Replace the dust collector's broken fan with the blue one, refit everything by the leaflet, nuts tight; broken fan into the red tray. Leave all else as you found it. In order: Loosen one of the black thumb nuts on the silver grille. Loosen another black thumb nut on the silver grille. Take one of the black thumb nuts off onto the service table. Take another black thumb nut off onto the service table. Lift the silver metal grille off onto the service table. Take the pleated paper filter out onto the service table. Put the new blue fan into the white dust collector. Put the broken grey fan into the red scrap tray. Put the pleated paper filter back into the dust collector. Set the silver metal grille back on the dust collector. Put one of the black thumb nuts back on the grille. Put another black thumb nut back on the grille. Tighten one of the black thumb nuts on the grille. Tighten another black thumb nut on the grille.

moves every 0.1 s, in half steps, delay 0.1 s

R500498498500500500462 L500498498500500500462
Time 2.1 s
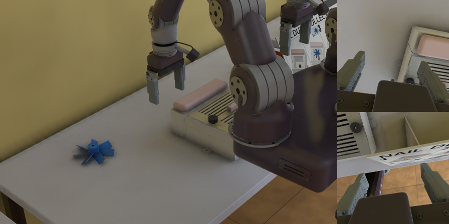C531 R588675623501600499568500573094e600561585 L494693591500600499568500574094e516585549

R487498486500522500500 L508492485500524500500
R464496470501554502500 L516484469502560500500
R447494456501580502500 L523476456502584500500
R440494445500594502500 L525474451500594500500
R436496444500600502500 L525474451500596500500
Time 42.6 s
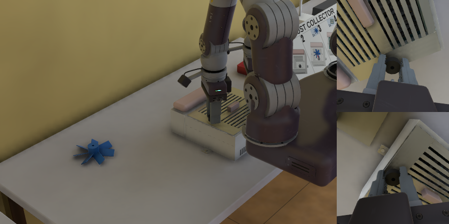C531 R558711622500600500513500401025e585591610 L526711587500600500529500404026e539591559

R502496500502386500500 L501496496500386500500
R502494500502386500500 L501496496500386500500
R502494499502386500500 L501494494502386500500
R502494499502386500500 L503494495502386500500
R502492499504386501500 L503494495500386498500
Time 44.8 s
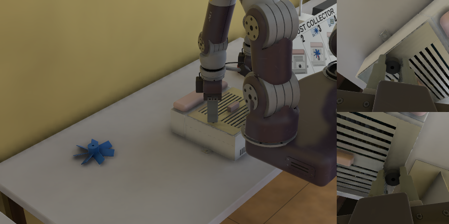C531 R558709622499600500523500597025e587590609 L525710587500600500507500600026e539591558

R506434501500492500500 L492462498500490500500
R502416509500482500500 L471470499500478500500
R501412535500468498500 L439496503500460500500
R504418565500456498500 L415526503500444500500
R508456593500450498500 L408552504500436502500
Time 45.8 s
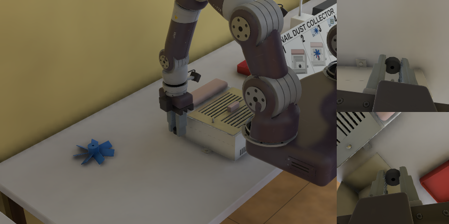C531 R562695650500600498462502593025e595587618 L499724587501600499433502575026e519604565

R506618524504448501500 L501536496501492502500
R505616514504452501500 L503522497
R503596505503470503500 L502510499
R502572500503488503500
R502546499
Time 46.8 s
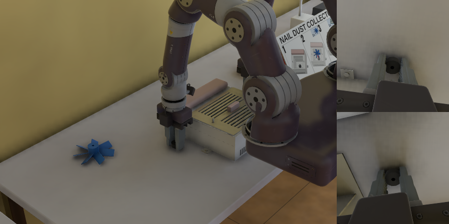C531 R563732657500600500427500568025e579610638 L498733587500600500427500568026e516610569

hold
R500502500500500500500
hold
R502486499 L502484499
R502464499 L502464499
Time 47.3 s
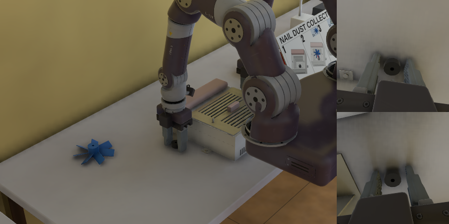C531 R563733657500600500427500568044e579611638 L498734587500600500427500568044e515611569

R500450498 L508438500500500500492
R501450496 L516410504
R500462498 L534398511
L563404522
R500496500 L585418530
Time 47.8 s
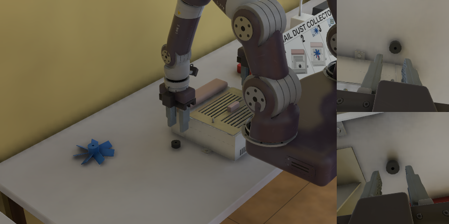C531 R563722657500600500427499568044e583603634 L502715588499600500427499568036e525597561

L601436534
L610454538
L616470540
L603488534
L579508524
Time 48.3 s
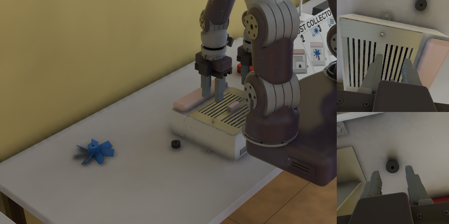C531 R563722657500600500427500568044e583603634 L529699598498600500427499568036e544588557

R500498498 L548516514
L521510505501500496500
hold
hold
hold
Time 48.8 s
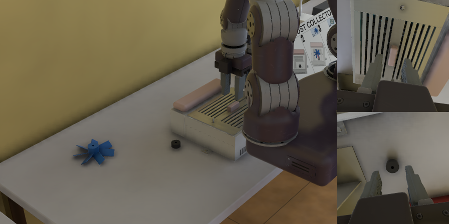C531 R563722657500600500427500568044e583602634 L540701602500600500427500568036e548589560

hold
hold
R499498498
hold
hold
hold
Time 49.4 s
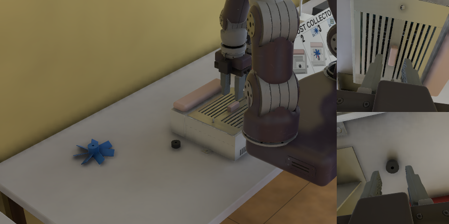C531 R563722657500600500427500568044e583602633 L540701602500600500427500568036e548589560

L499516498
L497532497
L499538498
L500538498
L500530498
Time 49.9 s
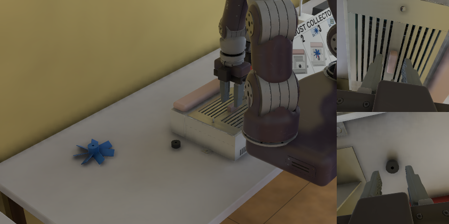C531 R563722657500600500427500568044e583602633 L539708602500600499427500568036e547592564

L500520498
L500510498
L500502498502500500464
hold
L501498496500500500500
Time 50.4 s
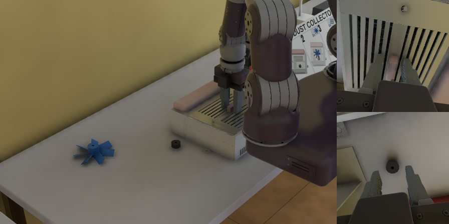C531 R563722657500600500427500568044e583602633 L539712602500600500427500568018e546595567

hold
R500494498500500500490 L500496498
R498478493 L500480498
R494458484 L500460498
R487438462 L500436498
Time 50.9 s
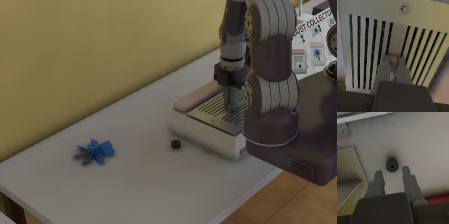C531 R562717655500600500427500568034e585599630 L539708602500600500427500568013e547592564

R478426439 L498422493
R469426420 L475438477
R463434408 L447464458
R460444399496500499500 L422488441
R459454395 L407504427
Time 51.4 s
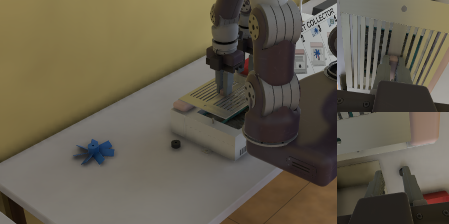C531 R553699634500600501427499568034e590588612 L529696594501600501427500568013e545585551

R458466390 L402514422
R458482388 L402520422
R460510395 L402526422
R467534411 L404532422497500503500
R480550441 L403536426
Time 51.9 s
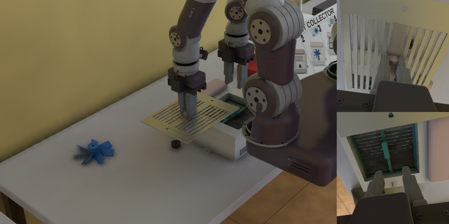C531 R543697609500600502427499568034e588586601 L505701575501600501427500568013e535587547

R491552471 L407538427
R499534489 L409546428
L414554431
L427566438
L442576450
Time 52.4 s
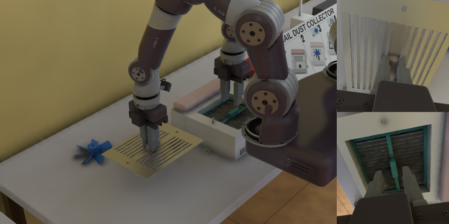C531 R540705603500600500427500568034e580591599 L480715556502600501427501568013e515596543

L470574474
R502500500 L492562492
L502542499
L502526500
hold
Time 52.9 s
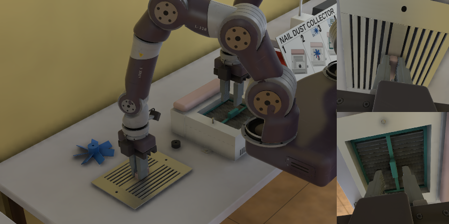C531 R540705603500600500427500568034e580591599 L474732551500600500427500568013e500609543

L504502499
hold
hold
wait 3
R504498501
hold
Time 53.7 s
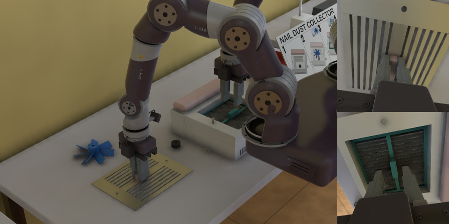C531 R540705603500600500427500568034e580591599 L474733551500600500427500568013e500610543

hold
hold
R502516500e502500500 L502502500500500502523e491500504
R503534503
R503540503
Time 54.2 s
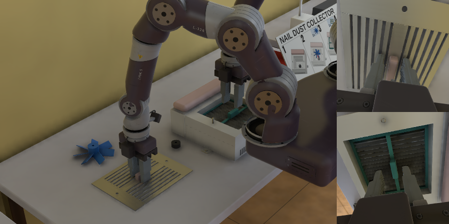C531 R541708603500600500427500568034e579592599 L474733551500600500427500568036e499610544

R504540501 L500494500
R504532501 L500476502
R504522499 L493456511500500500528
L468446535
R502502500500502500466 L440446559
